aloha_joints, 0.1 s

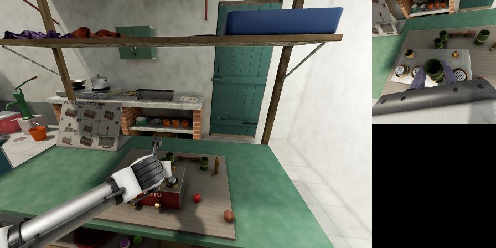R joints -111 103 75 136 -63 -64 114, 636 291 160, 69 38 -62, 48 -88 0, 39. Torso joints 534. Base. Head 20 24. Camera 257 32 540, 86 31 -41, 34 -94 0
[-1.943, 1.791, 1.316, 2.374, -1.104, -1.111, 1.993, 0.35, 0.534, 0.000, 0.000, 0.000, 0.351, 0.421]

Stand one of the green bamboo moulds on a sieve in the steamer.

[-1.944, 1.792, 1.342, 2.382, -1.078, -1.098, 1.975, 0.32, 0.533, 0.000, 0.000, 0.000, 0.351, 0.421]
